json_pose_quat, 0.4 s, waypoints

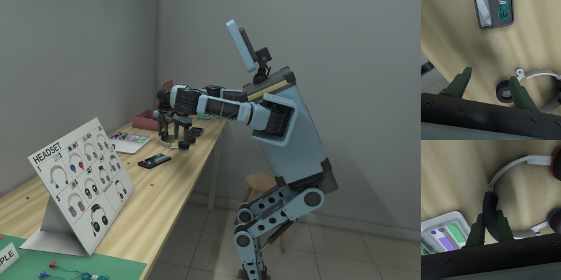R 624 -127 46, 1 1 -100, -99 10 -1, 21. L 483 33 88, 0 0 -100, 74 -67 0, 70. Base. Camera 125 1550 586, 13 -94 -30, -98 -17 10
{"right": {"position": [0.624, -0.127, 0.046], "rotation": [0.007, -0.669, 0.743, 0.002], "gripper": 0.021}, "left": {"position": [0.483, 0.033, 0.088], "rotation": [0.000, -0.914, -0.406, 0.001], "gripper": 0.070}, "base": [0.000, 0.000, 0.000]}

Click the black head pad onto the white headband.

{"right": {"position": [0.626, -0.128, 0.044], "gripper": 0.000}}
